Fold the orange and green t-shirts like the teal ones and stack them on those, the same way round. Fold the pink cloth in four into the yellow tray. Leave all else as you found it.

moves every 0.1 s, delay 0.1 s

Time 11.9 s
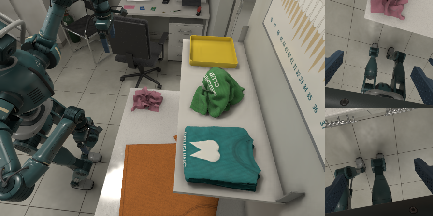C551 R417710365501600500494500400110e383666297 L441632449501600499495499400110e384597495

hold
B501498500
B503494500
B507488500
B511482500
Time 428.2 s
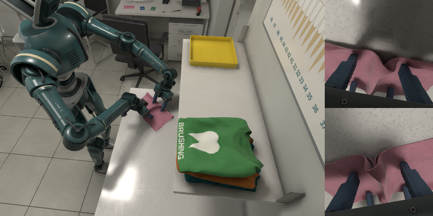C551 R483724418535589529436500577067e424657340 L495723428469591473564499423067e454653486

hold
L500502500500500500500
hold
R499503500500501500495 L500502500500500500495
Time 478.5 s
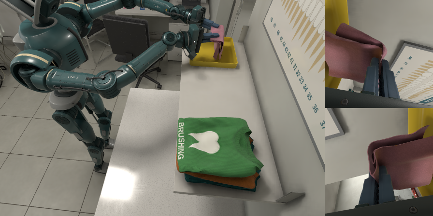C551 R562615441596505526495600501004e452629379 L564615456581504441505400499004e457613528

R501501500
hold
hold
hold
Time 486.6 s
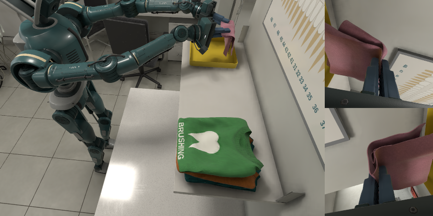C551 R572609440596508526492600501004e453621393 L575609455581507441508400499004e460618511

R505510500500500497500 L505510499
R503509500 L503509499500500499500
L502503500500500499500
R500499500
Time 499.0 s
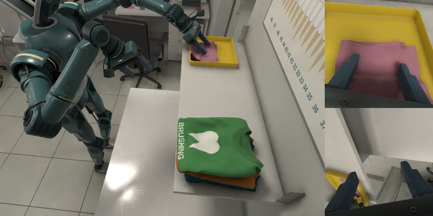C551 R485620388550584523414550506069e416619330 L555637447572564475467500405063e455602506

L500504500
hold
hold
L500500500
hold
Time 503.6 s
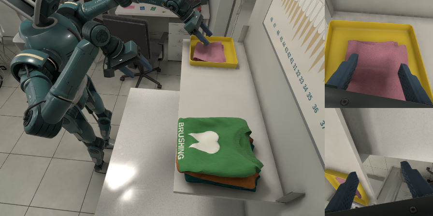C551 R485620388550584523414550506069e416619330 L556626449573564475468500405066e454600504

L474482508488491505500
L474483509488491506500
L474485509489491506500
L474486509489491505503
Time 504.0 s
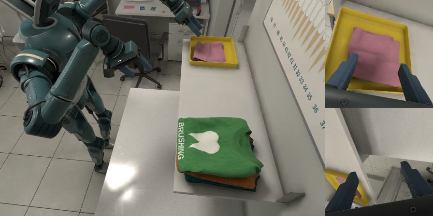C551 R485620388550584523414550506069e416619330 L544617452571565473481481404066e448588514

L475489509489491505500
L477491510490492505500
L479494509491493505500
L481496508492494504500
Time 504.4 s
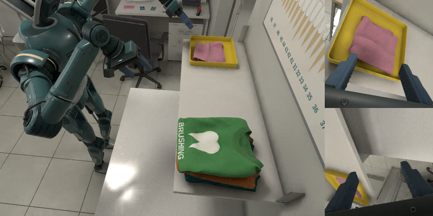C551 R485620388550584523414550506069e416619330 L533613456570566472495466406069e441581522

L484498507493495503500
L488499506494496503500
L493500504
L498500501499499501500
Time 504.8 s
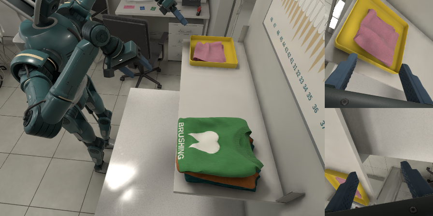C551 R485620388550584523414550506069e416619330 L527612459569566470503457410069e436578528

hold
hold
L497501501499498501500
L494501503497496503500
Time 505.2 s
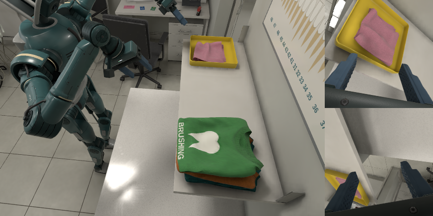C551 R485620388550584523414550506069e416619330 L527612459569566471504456410069e436578529

L491501504495494504500
L490502504494493504500
L488503505493492505500
L487503506493490506500
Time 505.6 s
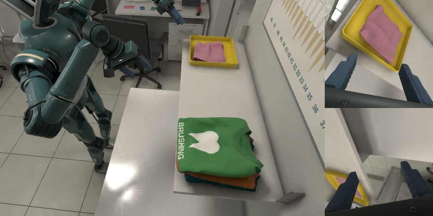C551 R485620388550584523414550506069e416619330 L523613460568568472514450414069e434577530

L485503507492489507500e494498508
L483503506491489508500e494499510
L482504507490488508500
L482503507490487509500
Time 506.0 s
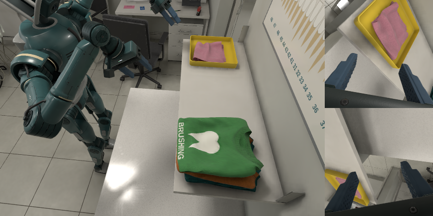C551 R485620388550584523414550506069e416619330 L517614463565572473533443425069e431576534

L481504507490487509500e495501512
L481504507490487509500e496504514
L481505508489487509500
L480504508489486509500
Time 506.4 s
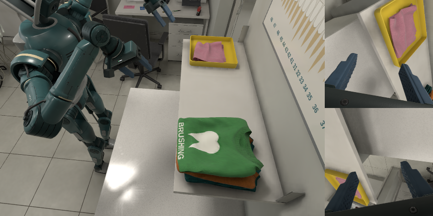C551 R485620388550584523414550506069e416619330 L509616466560575474553438442069e428576538

L480504507490487509500e493501512
L481504507490487509500e497505514
L482504507490488508500e496504513
L483503506491488508500e494502511
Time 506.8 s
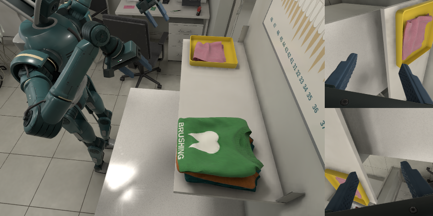C551 R484620388550584523414550506069e416619330 L501617469556578474568438461069e425576544

L484503505492489507500e496504511
L485503505492490507500e499508512
L488503505493491506500e498507511
L489503505494492506500e497503508
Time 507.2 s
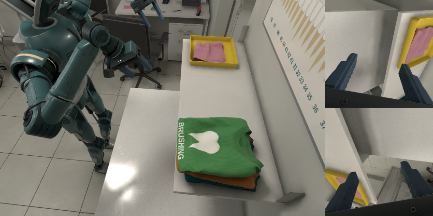C551 R485620388550584523414550506069e416619330 L495618471552580472579442481069e423578549

L490502503495494504500
L492501502496495503500
L496501501498497502500
hold
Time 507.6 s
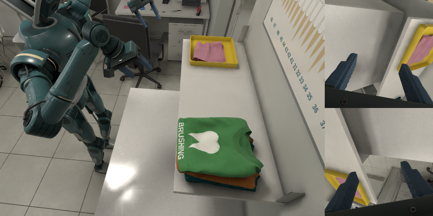C551 R485620388550584523414550506069e416619330 L490619473550582471584446494069e422579552

hold
hold
hold
hold
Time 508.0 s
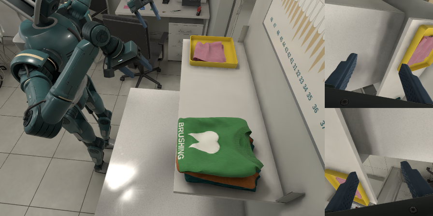C551 R485620388550584523414550506069e416619330 L490619473549582471585447494069e422579552

hold
hold
hold
hold
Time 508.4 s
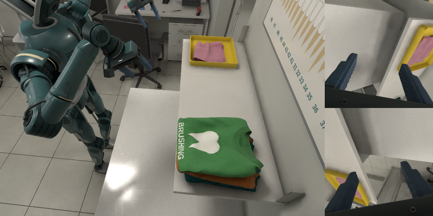C551 R485620388550584523414550506069e416619330 L490619473549582471585447494069e422579552

done
